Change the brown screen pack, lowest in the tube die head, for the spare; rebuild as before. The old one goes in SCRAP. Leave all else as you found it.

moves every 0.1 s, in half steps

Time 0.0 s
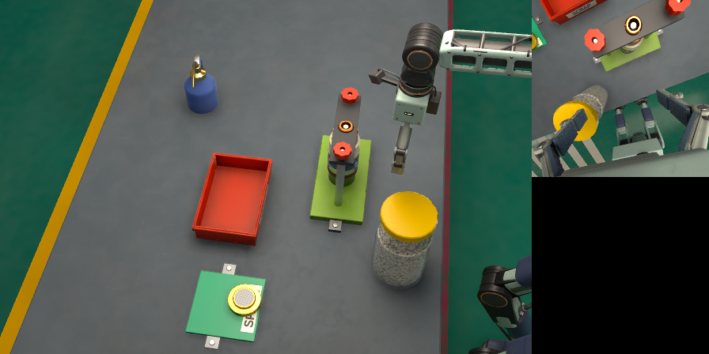C554 R562787479499600500530500595138e645715452

hold
R500496500
R500482500e500482500
R500466500e500464500
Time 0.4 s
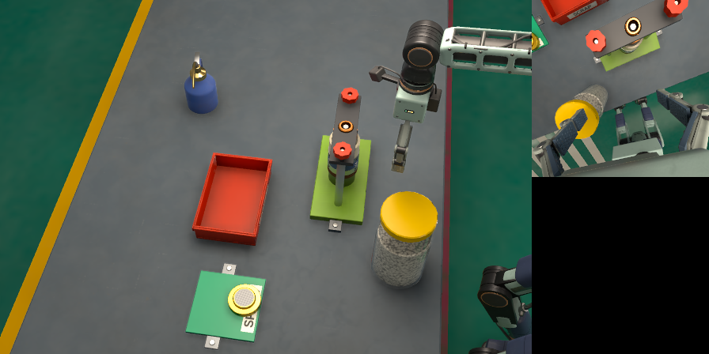C554 R562785479499600500530500595138e645714452

R500454500e500456500
R500448500e500458500
R500452500e500458500
R500458500e500458500
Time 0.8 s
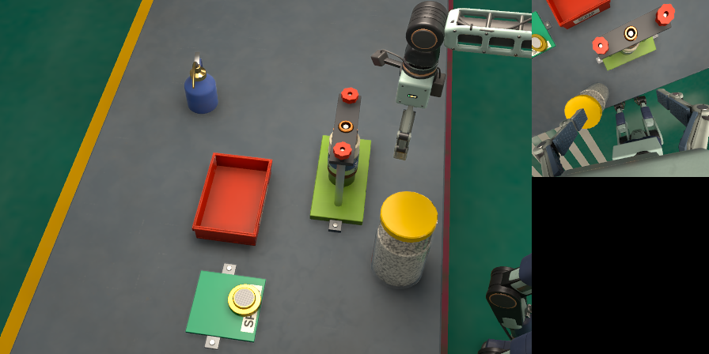C554 R562775479499600500530500595138e645705452

R500460500e500458500
R500458500e500458500
R500464500e500460500
R500472500e500460500
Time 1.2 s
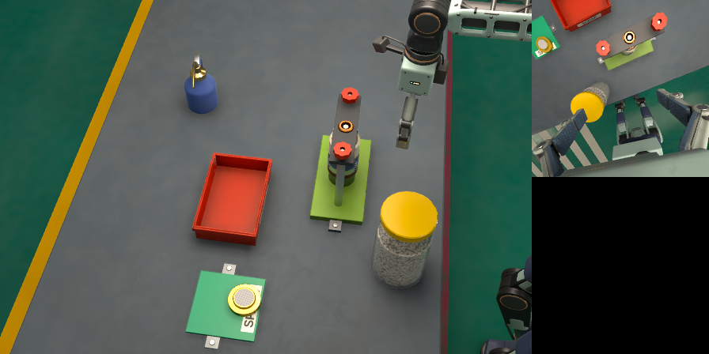C554 R562766479499600500530500595138e645696452

Re500476500
hold
hold
hold
hold
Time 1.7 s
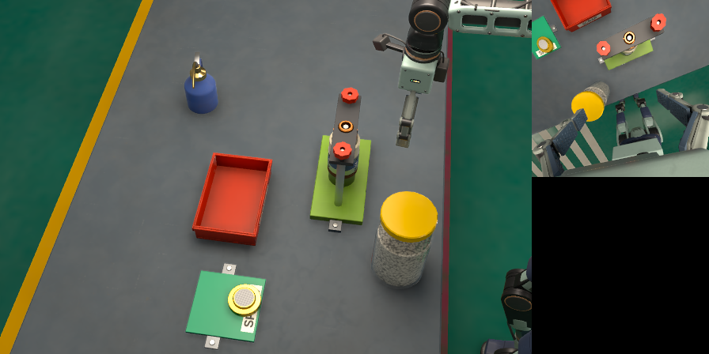C554 R562765479499600500530500595138e645693452

R491502501500532500460
R481508504500566500460
R474512504500586500460
R471512504500598500460
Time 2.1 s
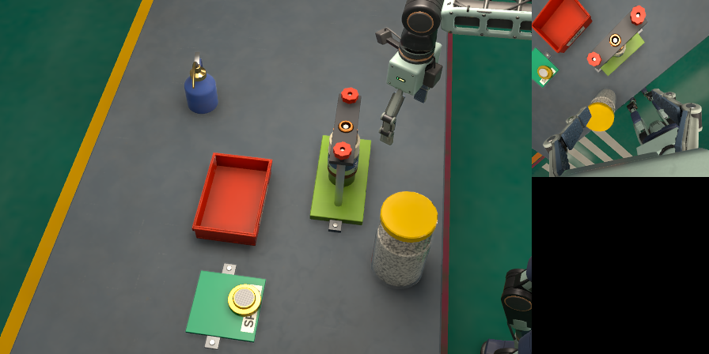C554 R558767480499600500566500575119e642694452

R471512504500604500460
R472512505500606500460
R471512504500606500462
R472512505500604500500
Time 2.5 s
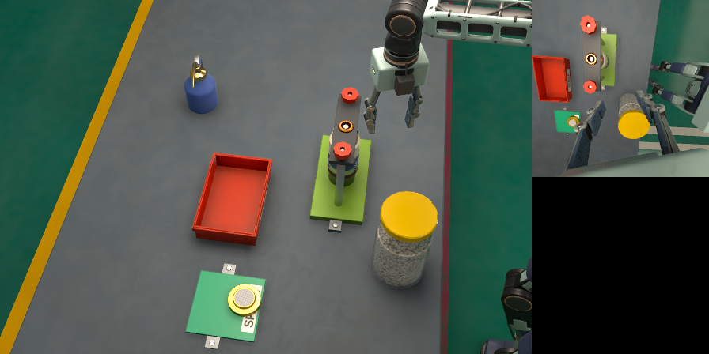C554 R552769481500600500600500507061e634697451

R471512504500606500500
R471512504502606499500
R474510504502594499500
R478510504501578502500
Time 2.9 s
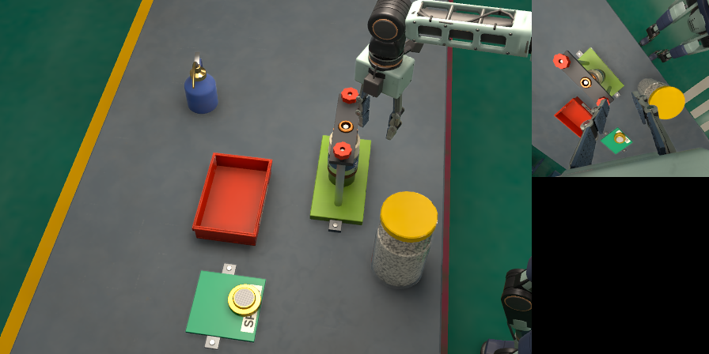C554 R546772482501600500577499436053e627701450

R487506502501546502500
R497500502501516502500
R500498500
hold
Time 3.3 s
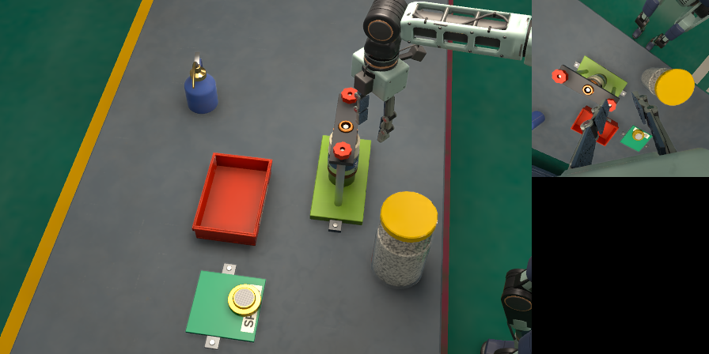C554 R544772482500600500562500422053e625701449

R497502500500502500500
R490506503500514500500
R479514505500532500500
R463524507500558500500
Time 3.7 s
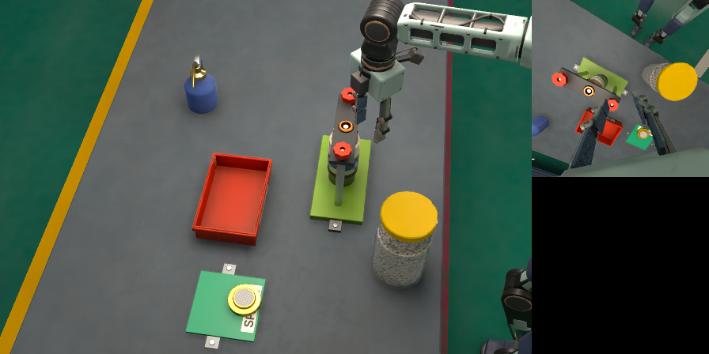C554 R542774482500600500553500415053e623703449

R450532509500578500500
R445540510500582500500
R451542508500574500500
R470538507501548502500
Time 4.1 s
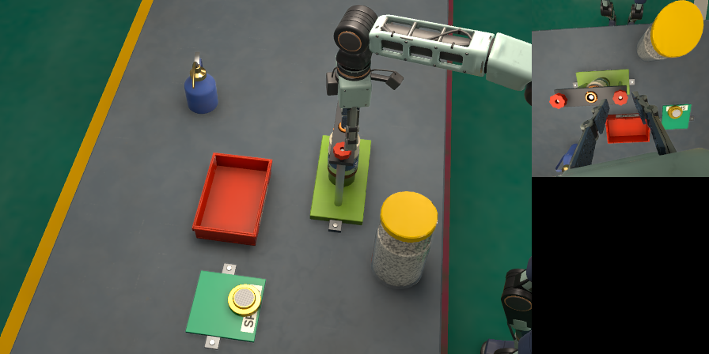C554 R531782484501600500498500400053e611712449

R488530504501520502500
R498516501
R500506500
hold
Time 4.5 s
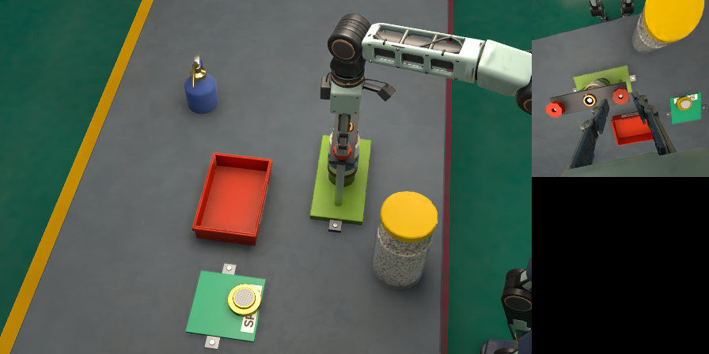C554 R530786485500600500489500401053e609714449

R502500499500500500500
hold
R500510500
R500520500
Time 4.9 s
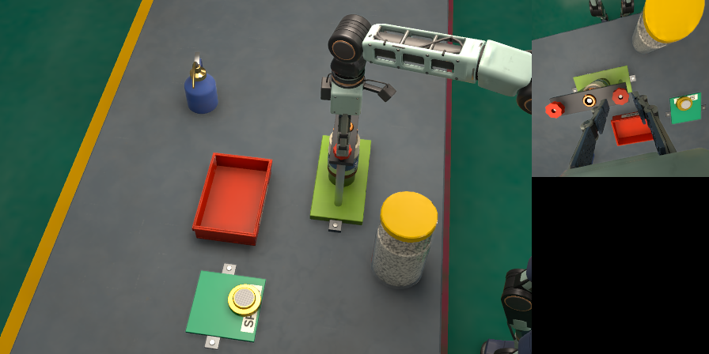C554 R530786485500600500489500401053e609714448

R502532499
R502536499
R500530500
R500520500
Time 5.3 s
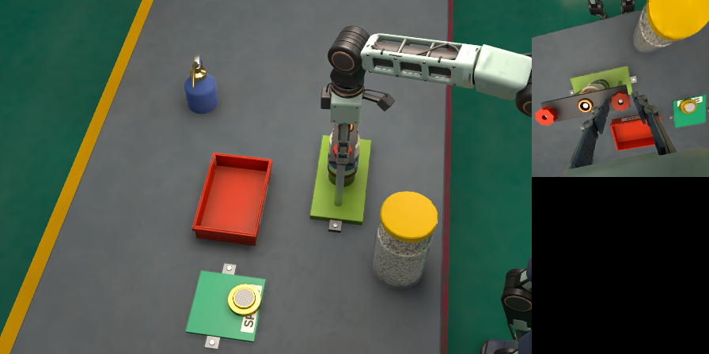C554 R530793485500600500489500401053e609714448

R500510500
hold
R500500500
R500500500500500500460
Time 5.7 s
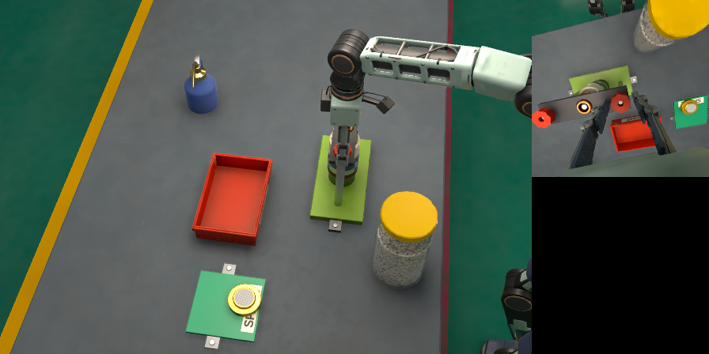C554 R530795485500600500489500401053e608714448

R500500500500500500460
R500500500500500500460
R500500500500500500460
hold
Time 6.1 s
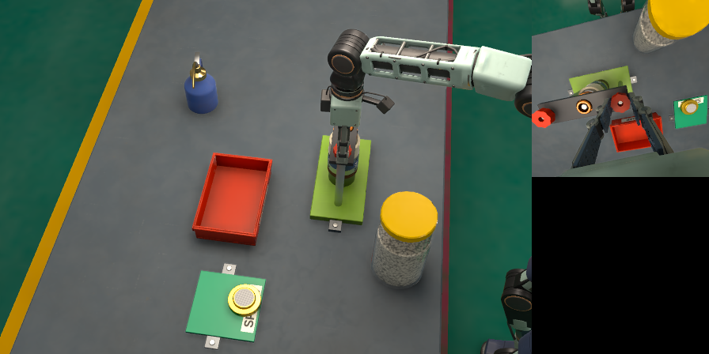C554 R530795485500600500489500401037e608714448

hold
hold
hold
R500500500500476500500
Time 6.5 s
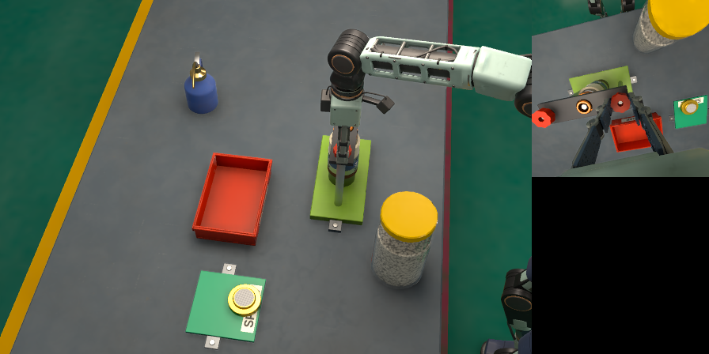C554 R530795485500600500491500400037e608714448

R500500500500434500500
R500500500500404500500
R500500500498396501500
R500500500498394501500
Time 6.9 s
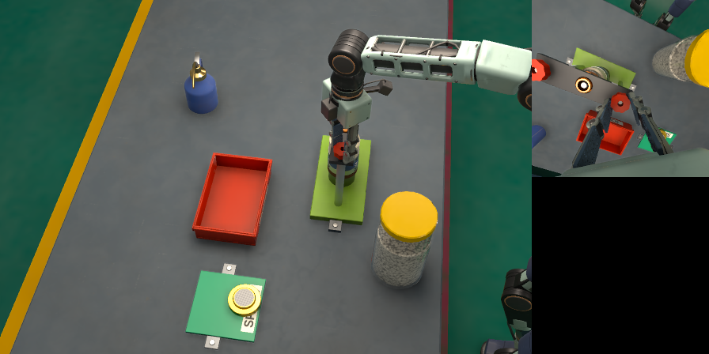C554 R530795485500600500548500412037e610713451

R502500499498392501500
R500500497498392501500
R500500497497392500500
R500500497497396500500
